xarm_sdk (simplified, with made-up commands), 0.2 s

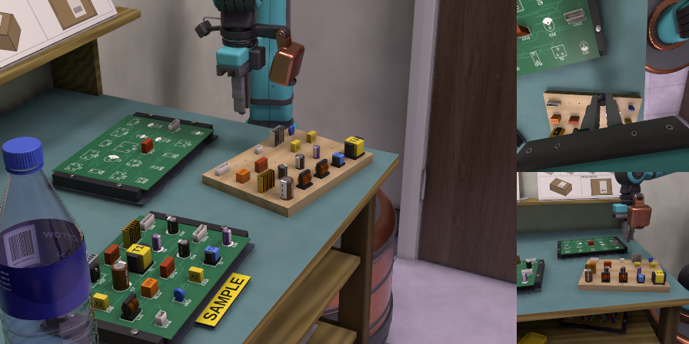R 452 208 940, 0 1 -100, -98 -22 0, 12. Camera 1655 1109 1582, -72 -52 -46, -58 82 -2
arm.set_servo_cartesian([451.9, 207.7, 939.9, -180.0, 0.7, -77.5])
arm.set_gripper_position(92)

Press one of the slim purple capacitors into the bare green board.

arm.set_servo_cartesian([475.4, 150.2, 924.9, -179.9, 0.2, -64.5])
arm.set_gripper_position(0)
